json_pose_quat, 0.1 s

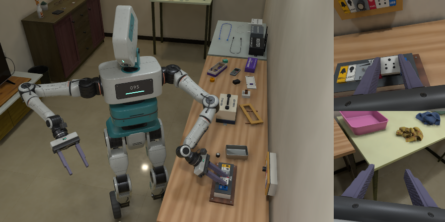R 476 -348 236, 79 29 -54, 35 -94 0, 70. L 612 338 80, 41 71 -57, 87 -50 0, 41. Base. Camera 1629 -242 1339, -78 22 -59, 28 96 -2
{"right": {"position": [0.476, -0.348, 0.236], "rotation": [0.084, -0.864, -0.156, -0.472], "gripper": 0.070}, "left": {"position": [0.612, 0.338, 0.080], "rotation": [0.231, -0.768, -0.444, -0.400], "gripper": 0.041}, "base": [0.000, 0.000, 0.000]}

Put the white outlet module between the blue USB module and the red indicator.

{"right": {"position": [0.476, -0.348, 0.235]}, "left": {"position": [0.612, 0.338, 0.074], "gripper": 0.053}}
